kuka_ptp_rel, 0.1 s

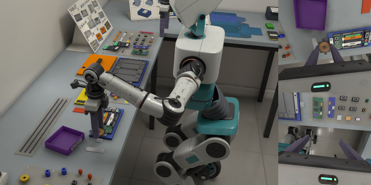R joints 158 79 -120 122 -59 115 -134, 285 -360 964, 0 0 -100, 0 -100 0, 128. L joints 134 87 -114 93 94 -111 9, 360 540 884, -1 -1 -100, 6 -100 1, 45. Torso joints 196. Base. Camera -58 1503 1726, 21 -82 -54, -96 -26 2

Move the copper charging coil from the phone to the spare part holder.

L: PTP_REL {A1 -0.68, A2 -0.07, A3 0.59, A4 -4.31, A5 -1.61, A6 0.07, A7 -4.54}
L: GRIP(39.7)
